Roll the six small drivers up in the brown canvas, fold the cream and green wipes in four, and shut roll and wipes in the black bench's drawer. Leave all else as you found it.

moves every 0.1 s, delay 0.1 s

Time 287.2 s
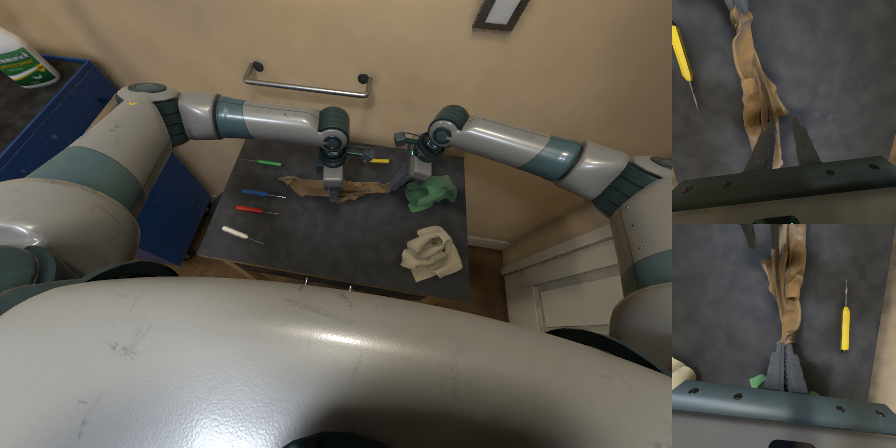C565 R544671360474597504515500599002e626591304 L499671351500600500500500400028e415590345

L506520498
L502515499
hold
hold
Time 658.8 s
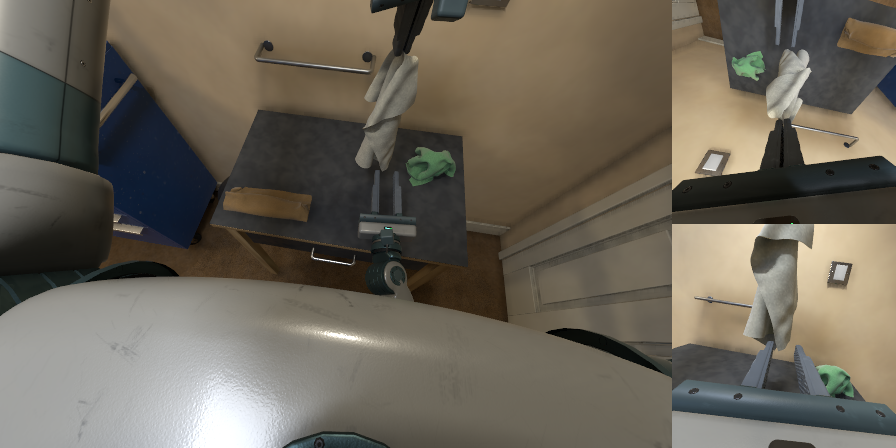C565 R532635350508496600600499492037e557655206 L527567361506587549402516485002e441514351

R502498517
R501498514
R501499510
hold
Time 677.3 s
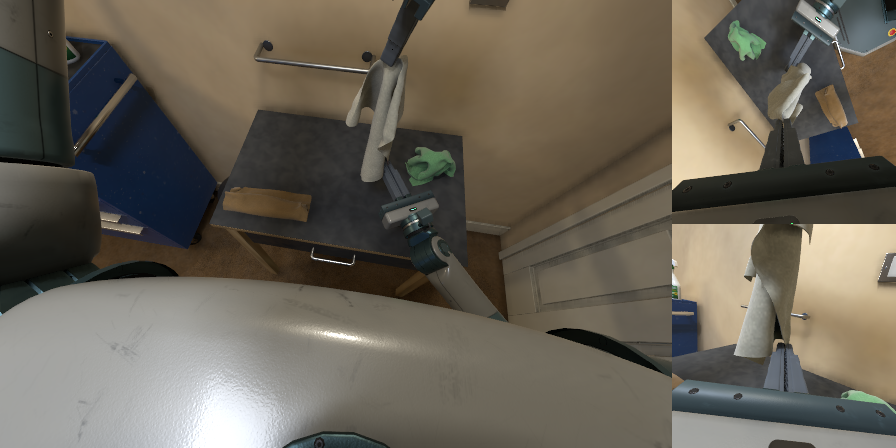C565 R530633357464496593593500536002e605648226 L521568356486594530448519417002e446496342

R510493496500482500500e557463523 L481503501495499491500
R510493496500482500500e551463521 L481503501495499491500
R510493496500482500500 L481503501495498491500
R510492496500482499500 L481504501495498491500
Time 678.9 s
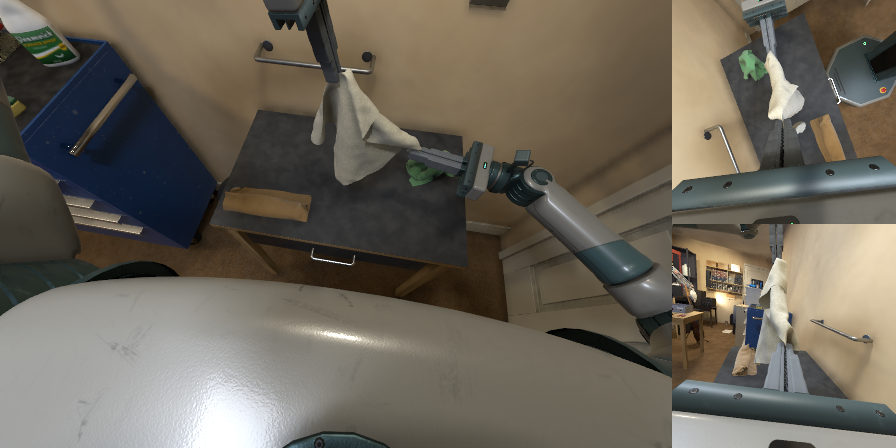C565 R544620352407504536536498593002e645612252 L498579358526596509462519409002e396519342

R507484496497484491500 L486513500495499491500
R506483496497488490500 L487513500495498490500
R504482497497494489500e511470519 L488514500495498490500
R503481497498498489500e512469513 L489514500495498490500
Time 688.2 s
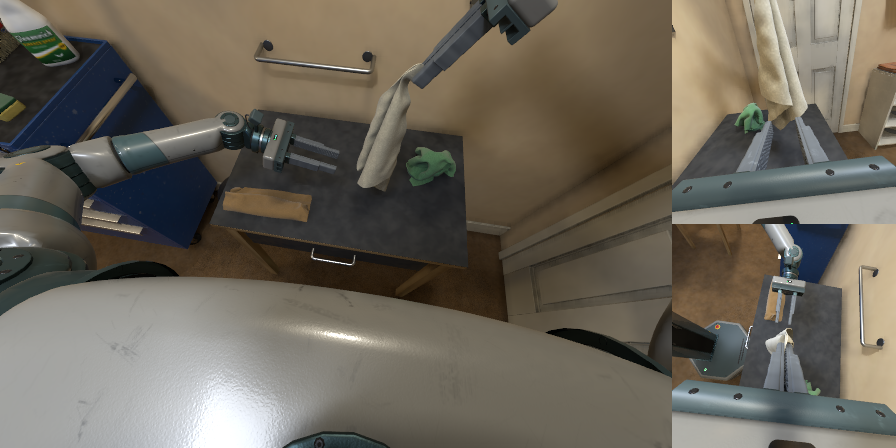C565 R534575351451587508515499599002e636546306 L499636355596525485485499401040e370597314

L484511498499500495500e500523481
L488509498499499496500e501518485
L493505498e501511492
Le502506496
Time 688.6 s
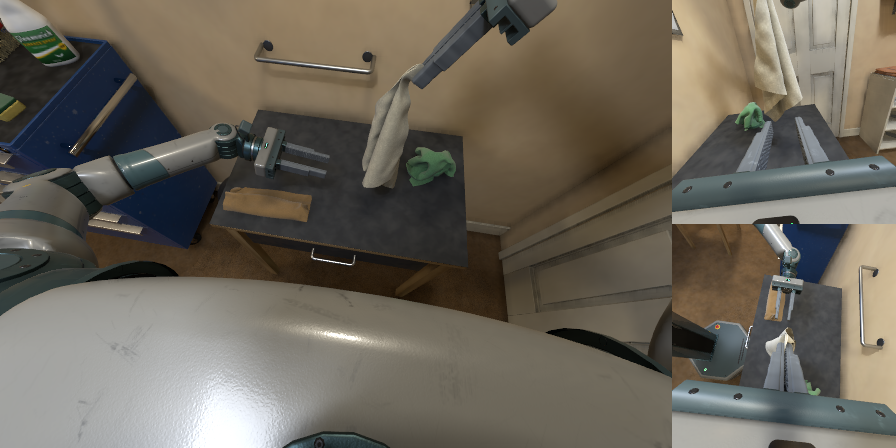C565 R534575351451587508515499599002e636546306 L493640355597518485485499401040e369605307

hold
L500499499
hold
hold
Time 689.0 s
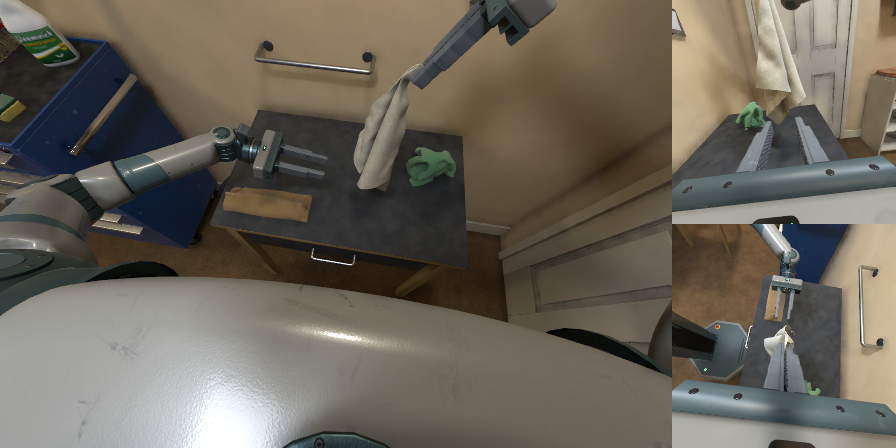C565 R534575351451587508515499599002e636546306 L492641355597518485485499401040e369606306

hold
hold
hold
hold
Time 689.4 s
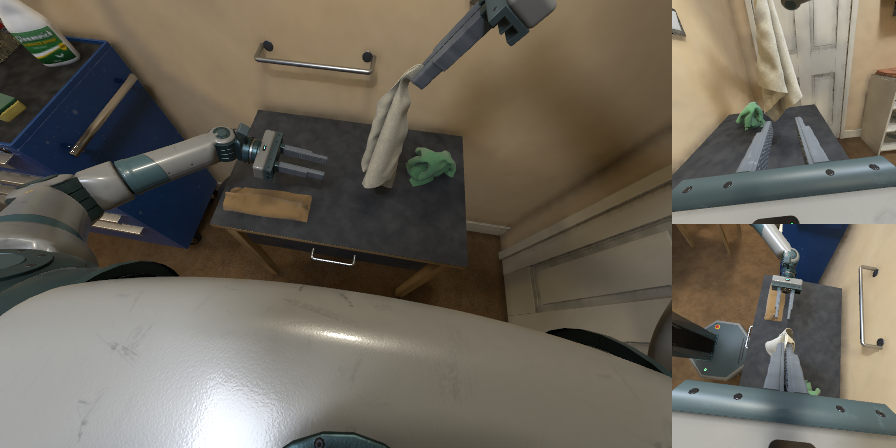C565 R534575351451587508515499599002e636546306 L492641355597518485485499401040e369606306

hold
hold
hold
hold
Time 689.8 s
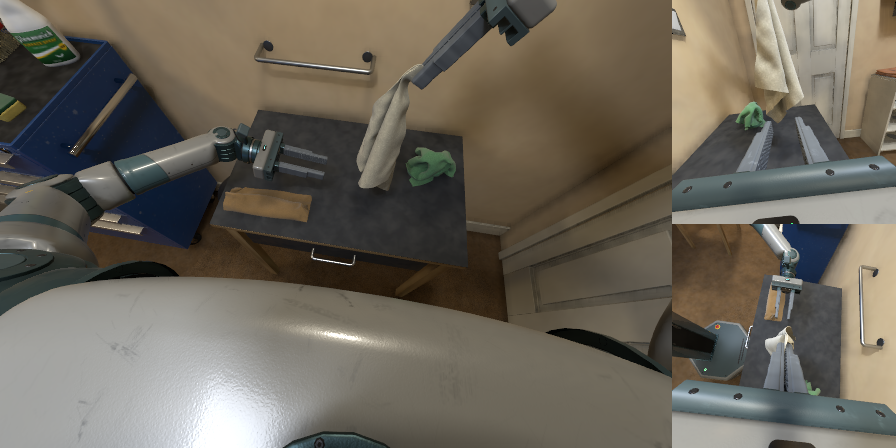C565 R534575351451587508515499599002e636546306 L492641355597518485485499401040e369606306

hold
hold
hold
hold
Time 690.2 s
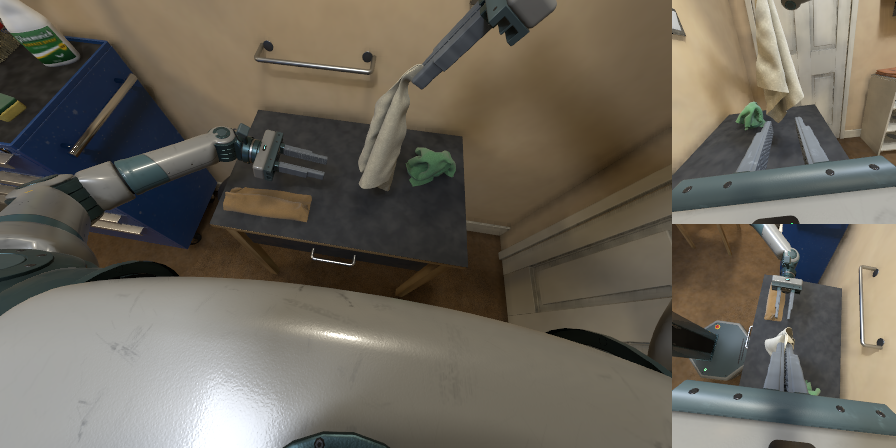C565 R534575351451587508515499599002e636546306 L492641355597518485485499401040e369606306

hold
hold
hold
hold
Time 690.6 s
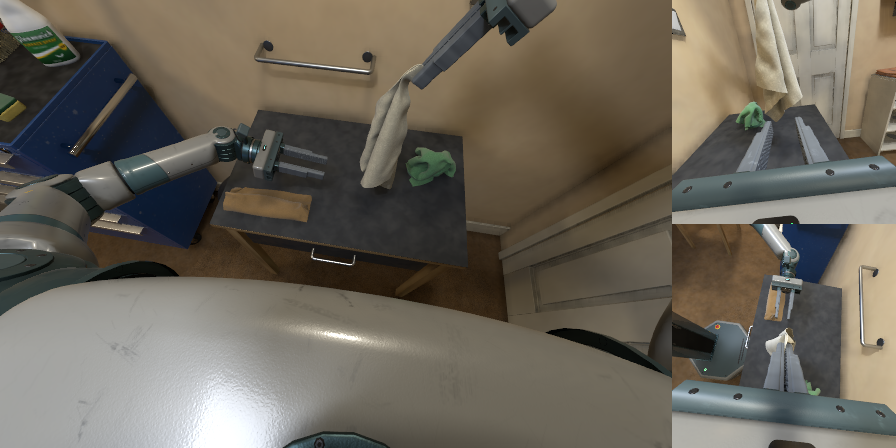C565 R534575351451587508515499599002e636546306 L492641355597518485485499401040e369606306

hold
hold
hold
hold
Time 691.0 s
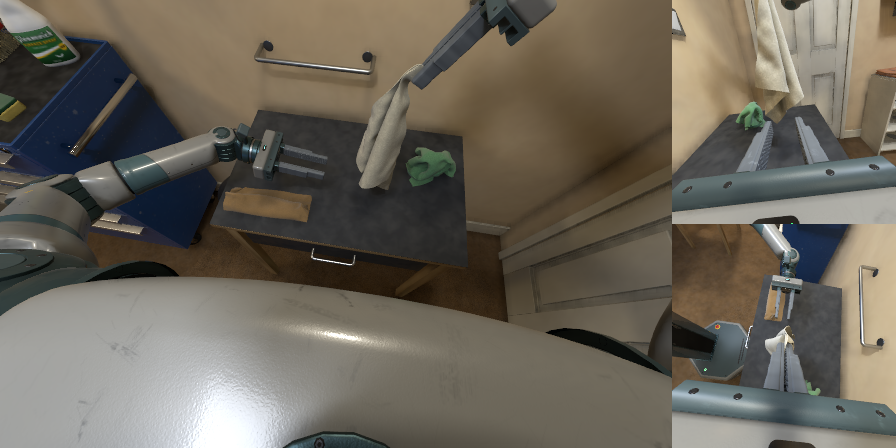C565 R534575351451587508515499599002e636546306 L492641355597518485485499401040e369606306

hold
hold
hold
hold
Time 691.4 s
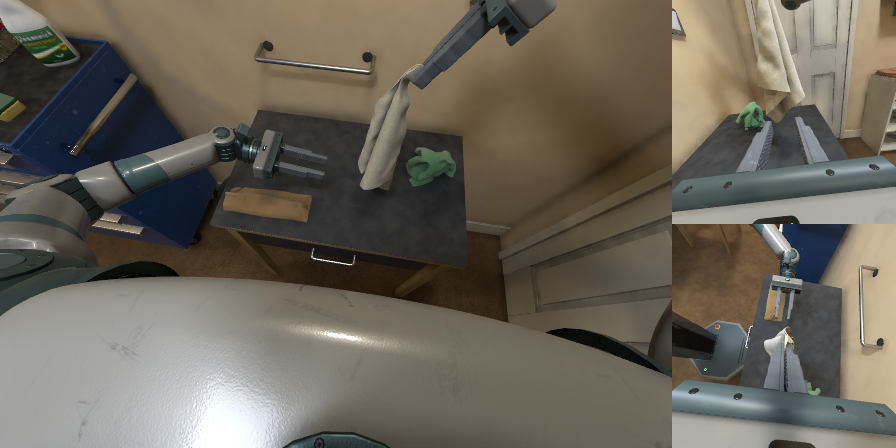C565 R534575351451587508515499599002e636546306 L492641355597518485485499401040e369606306

hold
hold
hold
hold
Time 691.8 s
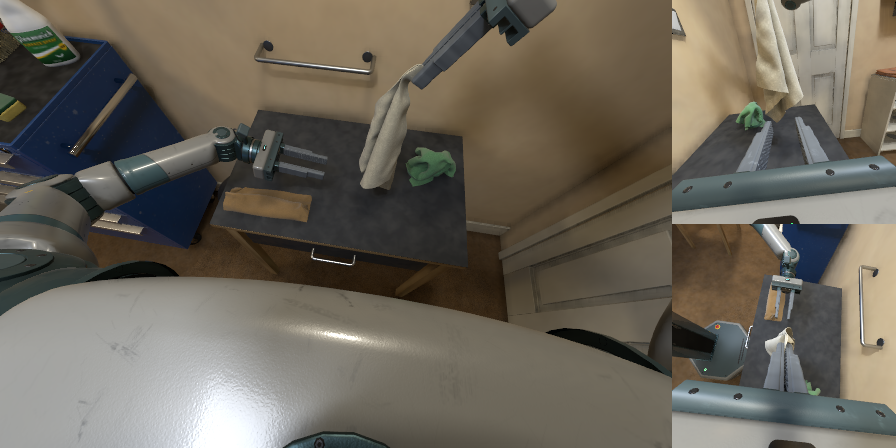C565 R534575351451587508515499599002e636546306 L492641355597518485485499401040e369606306

hold
hold
hold
R500499499500501500500
R499499499500503500500 L499498498500499500500
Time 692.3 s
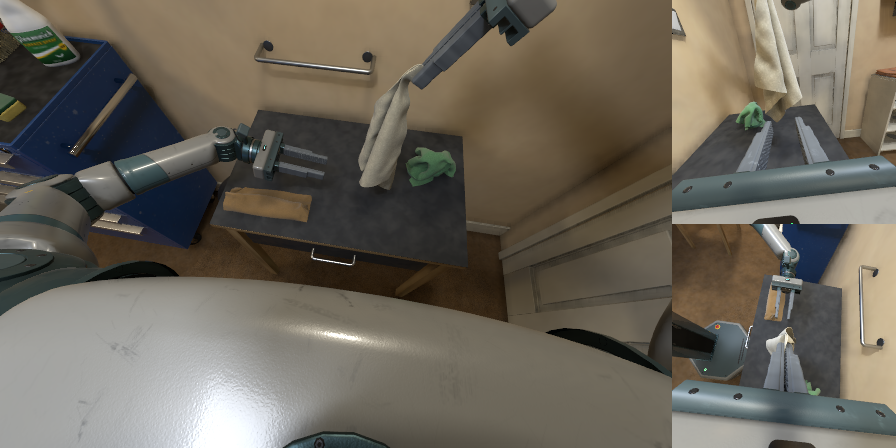C565 R534575351451587508515499599002e636546306 L492641355597518485485499401040e369606306

R497499499500507500500 L498498497500498500500
R495499500499511500500 L497497495500496499500
R494499500499515501500e499492500 L496497494501494499500e492505485
R493499501499517501500 L495497493501493498500e491507481
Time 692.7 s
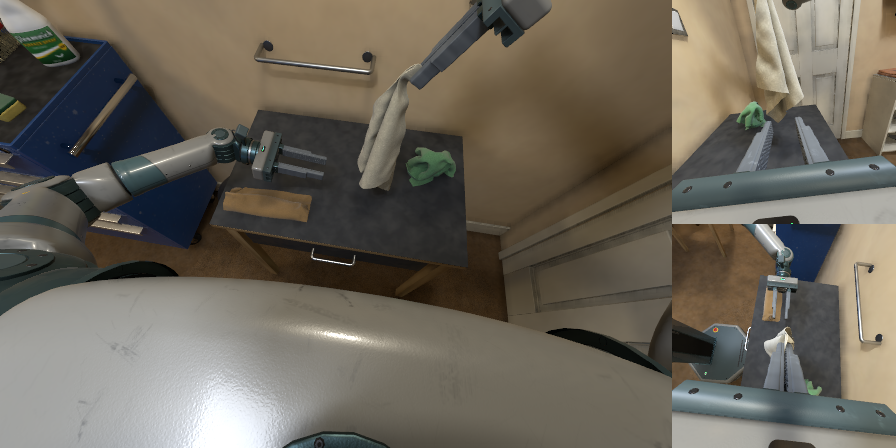C565 R533575351452587512524500597002e636545306 L492640354598518488488499401040e367606303

R493499501499518501500 L494497493501492498500e491507479
R493499501499518501500 L495497493500492498500e491504481
R493498502499518501500 L495497493500493499500e491503482
R493499502499518501500 L495496493500493499500e491503482
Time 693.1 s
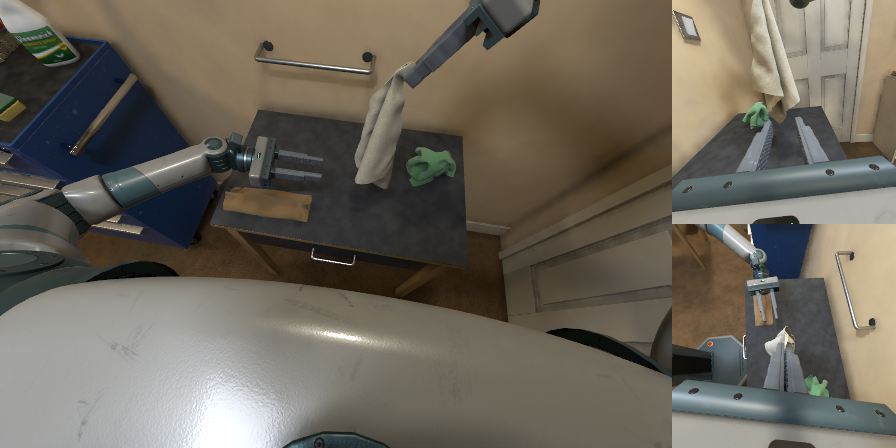C565 R531575352454587520542501591002e636542307 L490640353599516496496500400040e364607298

R493499501499518501500 L494496493500493499500e492504481
R493499501500519501500 L494496493500492498500e493505480
R493499501500518501500 L495497493501492498500e494506479
R493499501499518501500 L495497493501493498500e494507479
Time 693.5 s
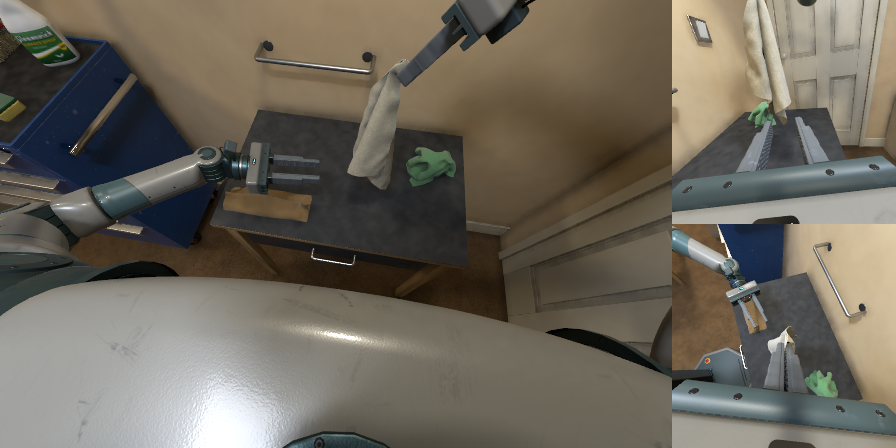C565 R528575353458587528560503580002e634539308 L488639351599515505505500400040e361608291

R494499501499518501500 L495497493501493499500e495507479
R494499501499518501500 L495496493500493498500
R493499501499518501500 L494496493500492498500
R493499501500519501500 L494496493500492498500
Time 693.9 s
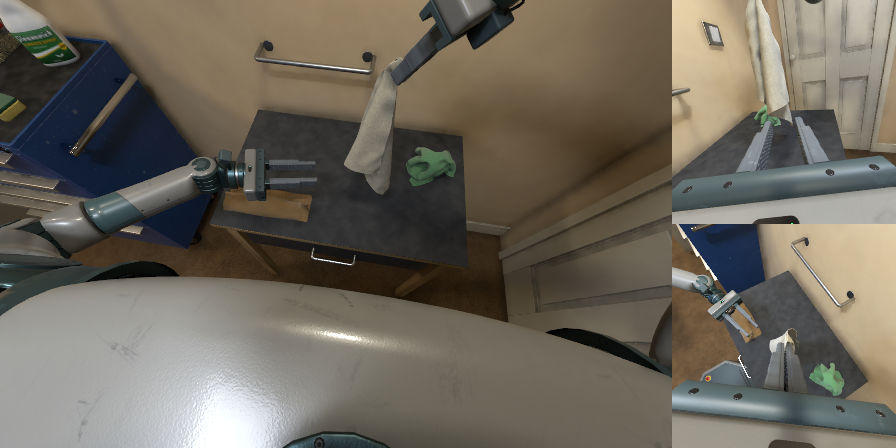C565 R526575354465586536577505563002e629535312 L486638348598513514514500401040e358610282

R493499501500519501500 L494497493500492499500
R493499501500518501500 L496497494500493499500e497506480
R493499501499518501500 L496496494501493498500
R493499502499518501500 L498497493501493498500
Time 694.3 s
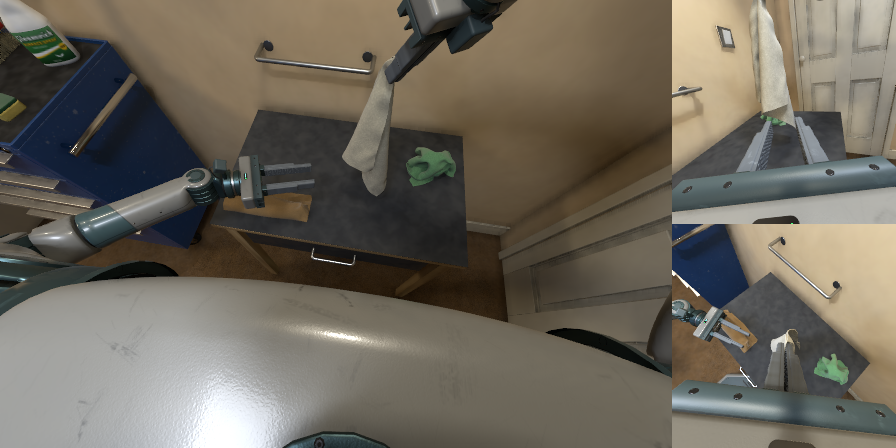C565 R523575355473586543589506545002e623532316 L484637347597511523523500403040e357611275

R493499501500518501500 L498496493501492498500
R494499501500518501500 L499497493500492499500
R494499501500518501500 L500496494500492499500
R494499501500518501500 L502497494501493499500
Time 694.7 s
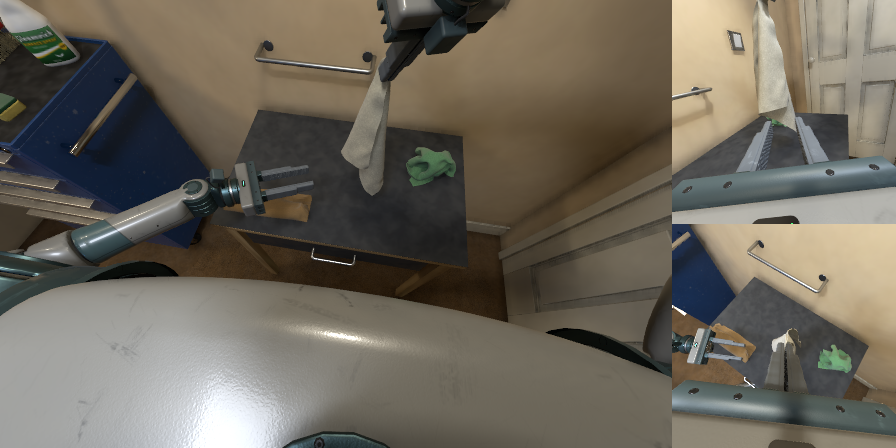C565 R521575355480586546596507527002e618529319 L483636345595509531531500405040e356612270

R494499502500519502500 L503497494501493499500
R493499501500519502500 L504497494501493499500
R493499501500518502500 L505497494501493499500
R494499501500518501500 L506498494501492498500
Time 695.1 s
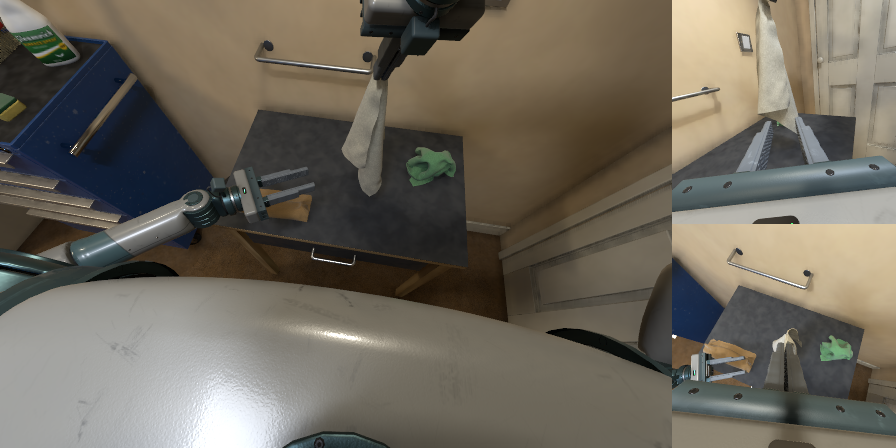C565 R518575356491586550600509503002e608526324 L484635343591508540540500408040e357614264

R494499501500518501500 L507498494501492498500
R494499501501518501500 L507498494500492499500
R494499501501518501500 L508497494501493499500
R494499501501518501500e475490507 L509498494501493499500
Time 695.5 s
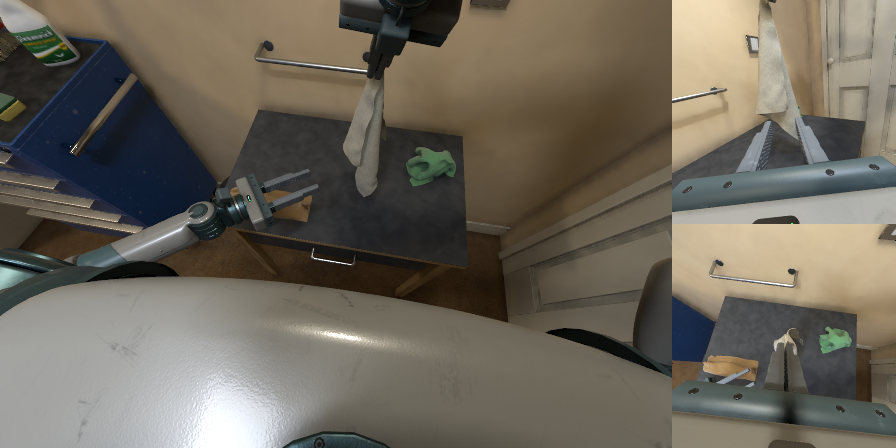C565 R516575357500586551598510482002e599523328 L486635342588506548548500412040e359618260

R493499501500518502500e475483504 L511498494501493499500
R493499501500518502500e475476501 L511497495501492499500
R494498501501518502500e475476500 L511497495500492499500
R494499500501518501500e474477500 L511498494500492500500
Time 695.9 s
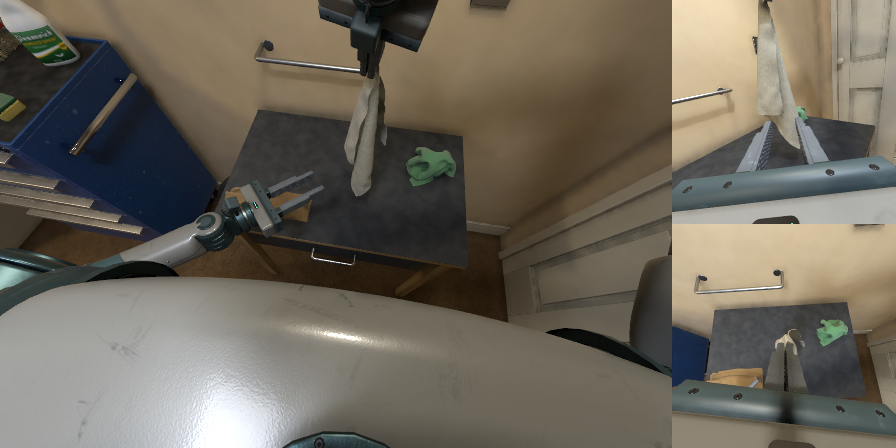C565 R513575358508586550593512464002e593519329 L489635340584505554554500416040e361621258

R494499501501518501500e474477499 L511498495501493500500
R494499501501518501500e474482500 L511498494501493499500
R494499501501518502500e475488501 L510498494501493499500
R494499501501518502500e475486499 L510498494501492499500
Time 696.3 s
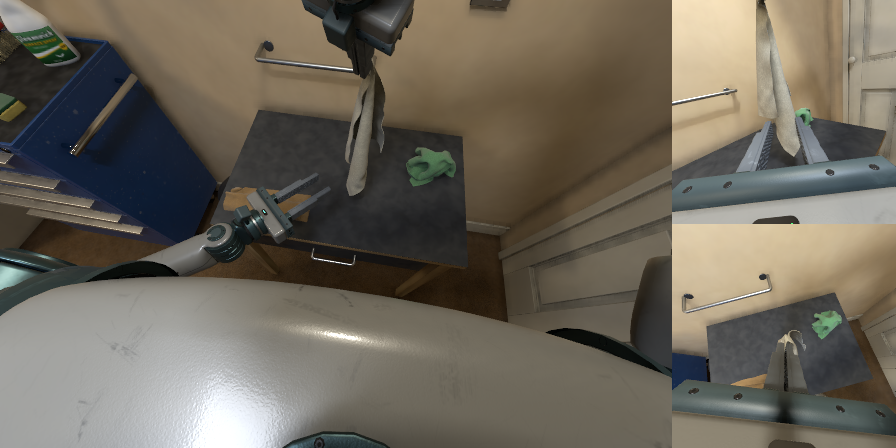C565 R511575359519586548581514443002e582510329 L493634339578504562562500422040e367627255

R494499501501519502500e474482497 L510497495501492500500
R493499501501518502500e473484497 L511497494500493499500
R493499501501518501500e475490499 L511497494500493499500
R493499501501518501500e474489498 L510498495501493499500
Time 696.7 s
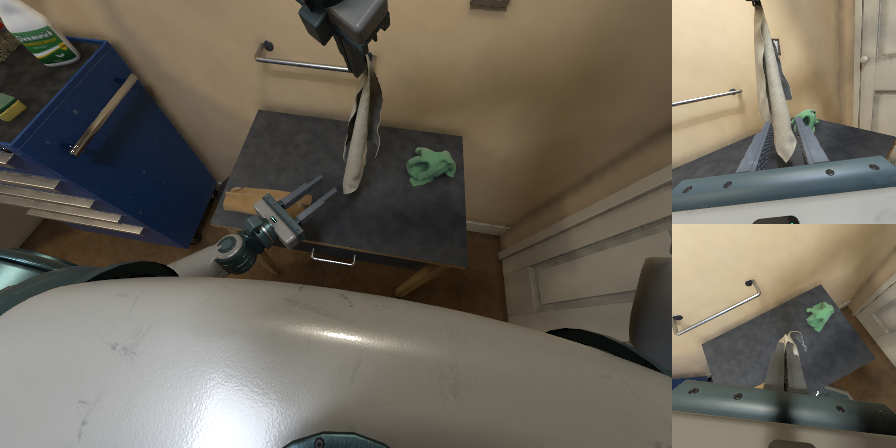C565 R508575360527586543567516427002e573505328 L496633337572503569569500428040e372632252

R494499501501518501500e474485495 L510498495501493500500
R495498500501515502500e479487495 L509498495501494500500
R496498499501511501500 L507499495501495500500
R498499499500506501500 L505499497
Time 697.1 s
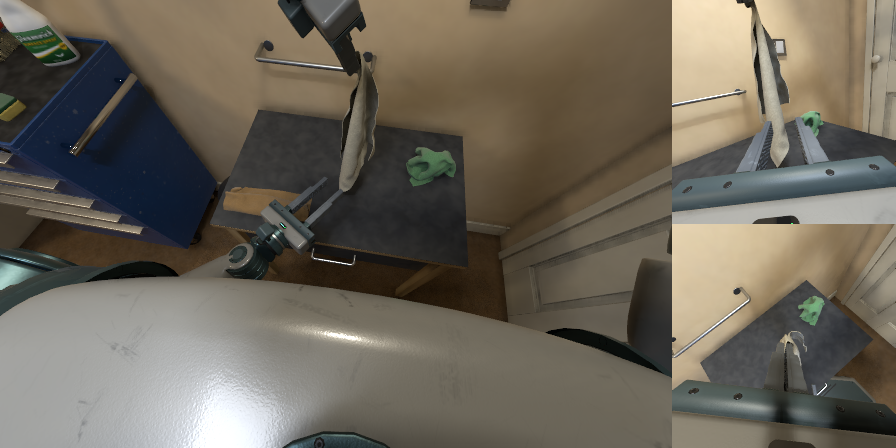C565 R506575360534586538552517416002e567501327 L499633336567502574574500433040e377636249

hold
hold
hold
hold
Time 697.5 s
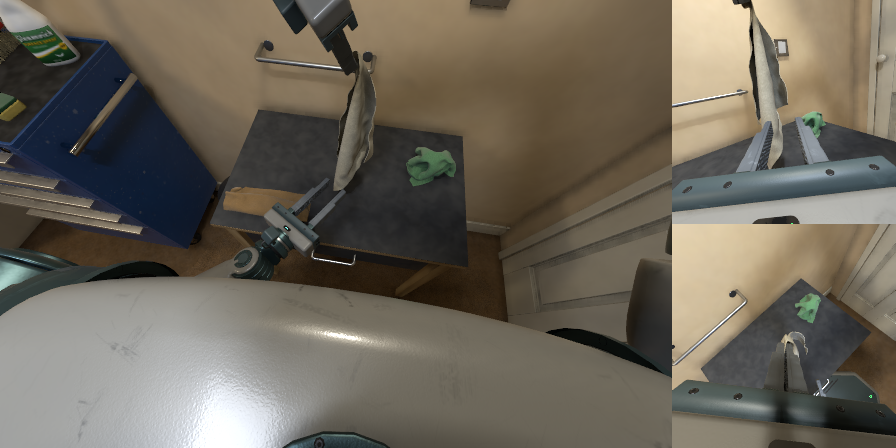C565 R505575360535586536548517414002e565500326 L500633336565501576576501435040e380638247

hold
hold
R502499499
R502499499500501500500 L502499499
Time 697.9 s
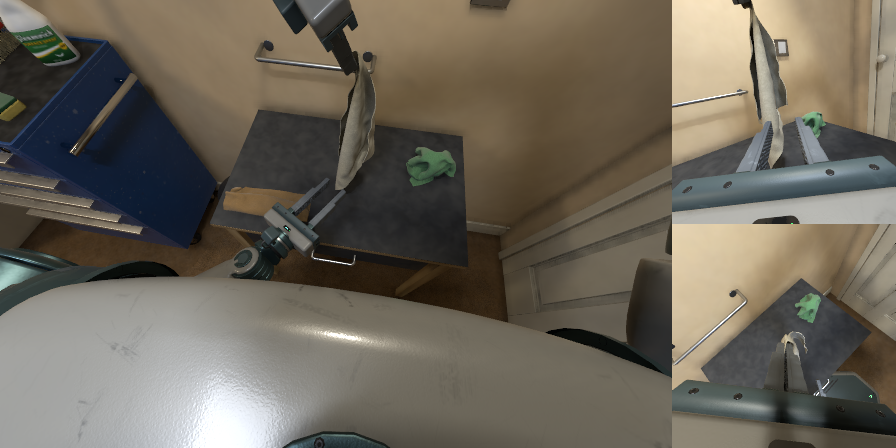C565 R505575360535586537548517414002e565500327 L500633336565501576576501435040e380638247

hold
R502499498
hold
hold
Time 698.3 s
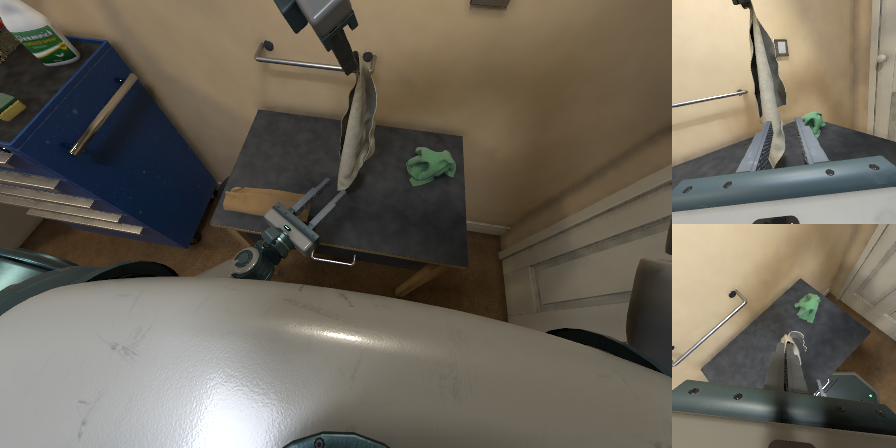C565 R506575361535586536547517413002e565500326 L500633336565501576576501435040e380638247

hold
hold
hold
hold
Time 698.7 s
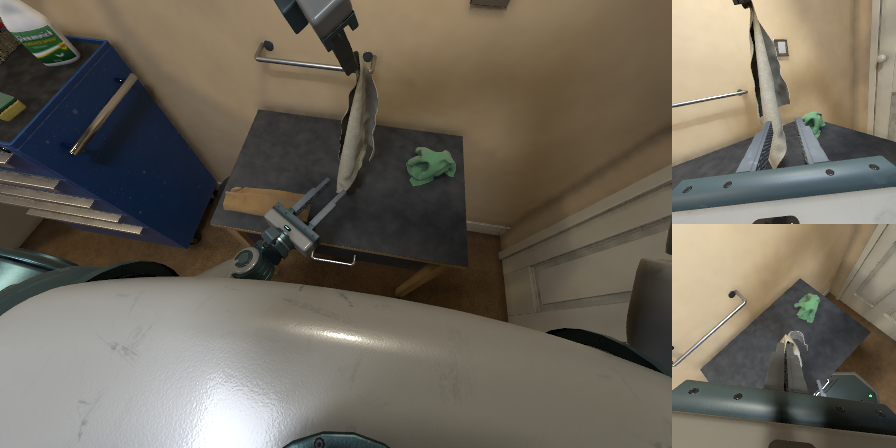C565 R506575360535586536547517413002e565500326 L500633336565501576576501435040e380638247

hold
hold
hold
hold
hold
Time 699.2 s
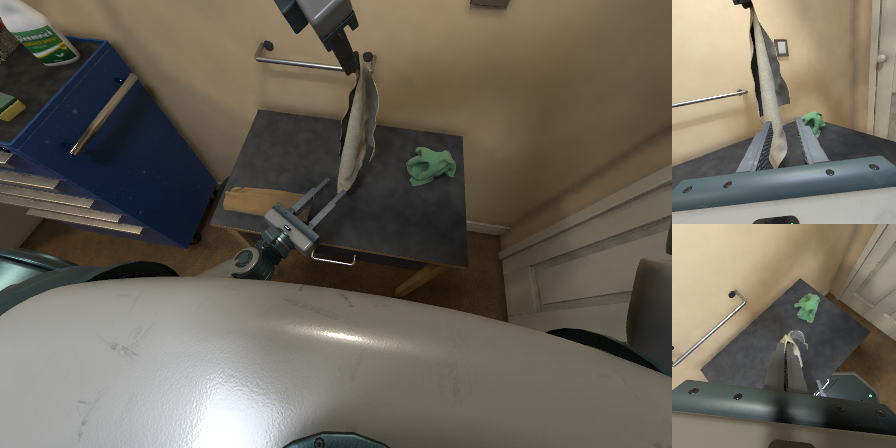C565 R506575360535586536547517413002e565500326 L500633336565501576576501435040e380638247

hold
hold
hold
hold
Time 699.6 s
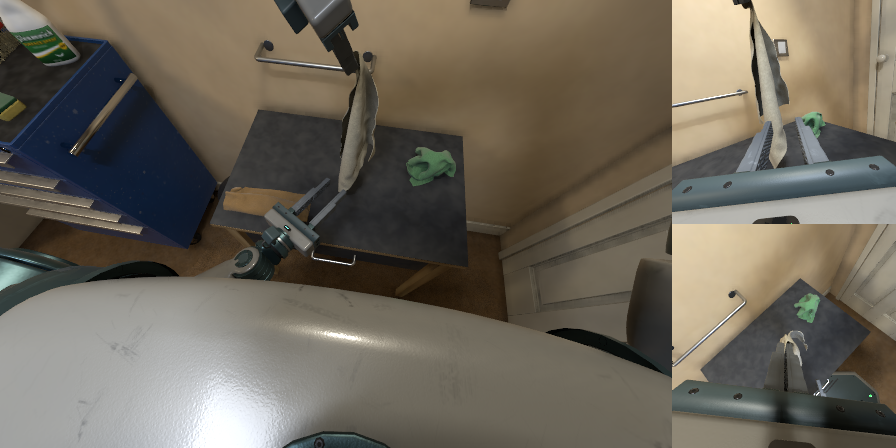C565 R506575360535586536547517413002e565500326 L500633336565501576576501435040e380638247

hold
hold
hold
hold
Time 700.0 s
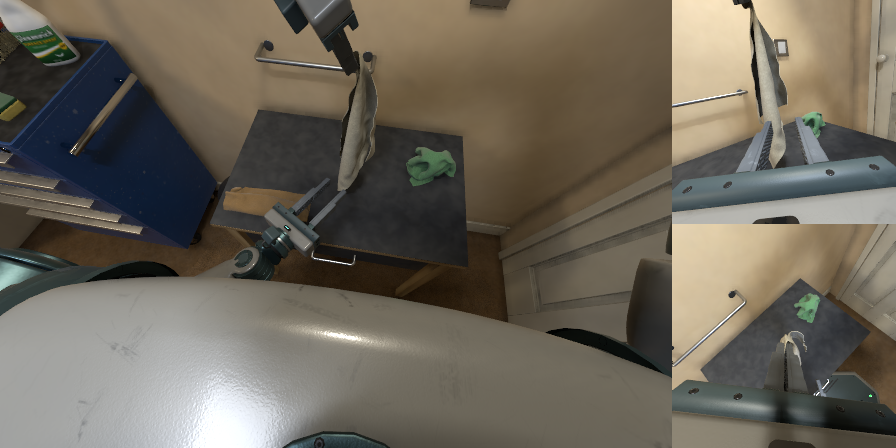C565 R506575360535586536547517413002e565500326 L500633336565501576576501435040e380638247

hold
hold
hold
hold
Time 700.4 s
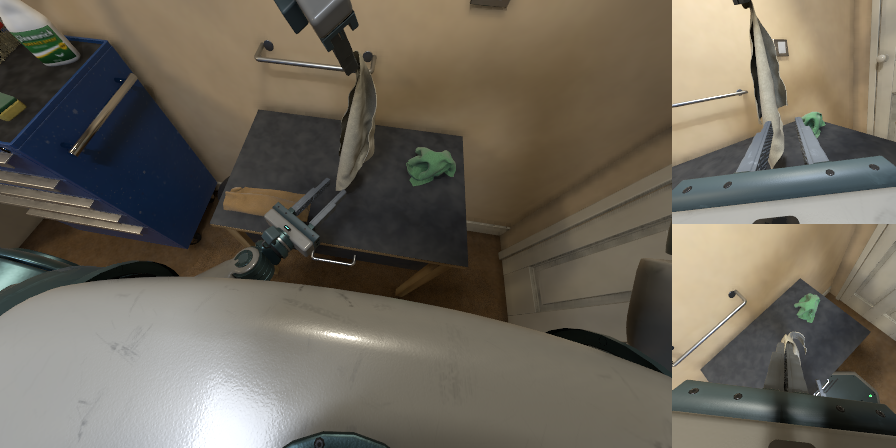C565 R506575360535586536547517413002e565500326 L500633336565501576576501435040e380638247

hold
hold
L507497504500500500496
L514494509500500500489
R501499499 L523491517
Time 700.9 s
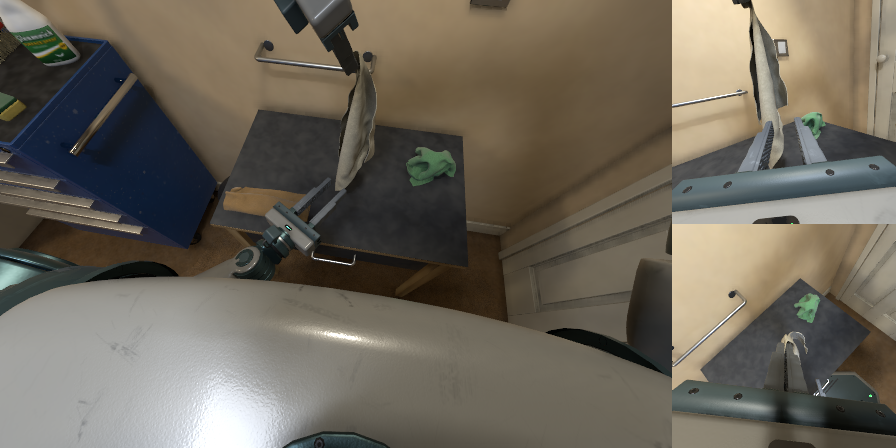C565 R506575360535586536547517413002e565500327 L502632337565501576576500435029e382639250

L529489522500500500495
L531488524
L530489523
L526491520
